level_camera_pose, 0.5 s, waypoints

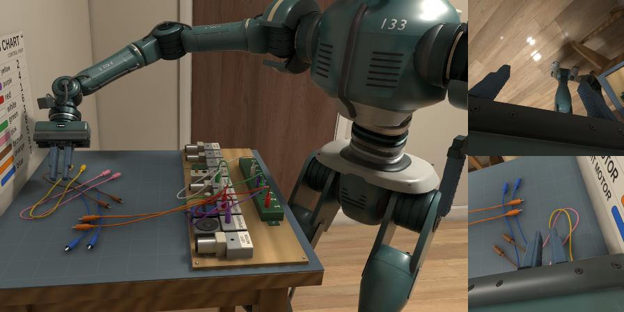R -360 379 778, 12 70 -70, -99 0 -16, 13. L 308 217 373, 0 100 0, -72 0 69, 110. Base. Camera 444, 2 37 93, 100 -5 0
R410595445512570430401500484013 L577554343500600500428500569110 B500500500

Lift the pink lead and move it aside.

R409597445511570430401500484013
